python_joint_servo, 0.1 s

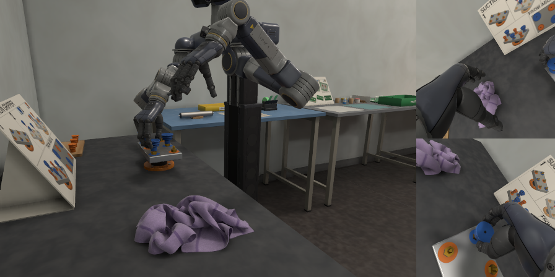R joints -22 59 -58 74 22 -80 51, 449 234 969, 0 7 -100, 87 48 4, 27, tips 14 25 124, 24 68 125, 6 66 125, -10 43 56, -22 42 51. L joints 89 76 -49 105 79 -96 6, 401 432 1141, 0 0 -100, -100 0 0, 96, tips 15 12 123, 21 -106 124, 4 -106 125, -13 -107 122, -28 -104 102. Torso joints 611. Base. Camera 783 1092 1213, -52 -82 -25, -84 54 0
right.servo_j([-0.382, 1.037, -1.009, 1.290, 0.376, -1.390, 0.884])
right.gripper.move(0.027)
right.move_thumb(0.014, 0.025, 0.124)
right.move_index(0.024, 0.068, 0.125)
right.move_middle(0.006, 0.066, 0.125)
right.move_ring(-0.010, 0.043, 0.056)
right.move_little(-0.022, 0.042, 0.051)
left.servo_j([1.548, 1.323, -0.854, 1.833, 1.380, -1.676, 0.113])
left.gripper.move(0.096)
left.move_thumb(0.015, 0.012, 0.123)
left.move_index(0.021, -0.106, 0.124)
left.move_middle(0.004, -0.106, 0.125)
left.move_ring(-0.013, -0.107, 0.122)
left.move_little(-0.028, -0.104, 0.102)
torso.move(0.611)
base.move(0.000, 0.000, 0.000)

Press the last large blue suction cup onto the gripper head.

right.servo_j([-0.384, 1.028, -1.012, 1.285, 0.371, -1.379, 0.885])
right.gripper.move(0.012)
right.move_thumb(0.019, 0.058, 0.112)
right.move_index(0.021, 0.050, 0.119)
right.move_middle(0.006, 0.052, 0.119)
right.move_ring(-0.011, 0.042, 0.056)
right.move_little(-0.021, 0.041, 0.051)
left.servo_j([1.548, 1.322, -0.855, 1.832, 1.379, -1.675, 0.112])
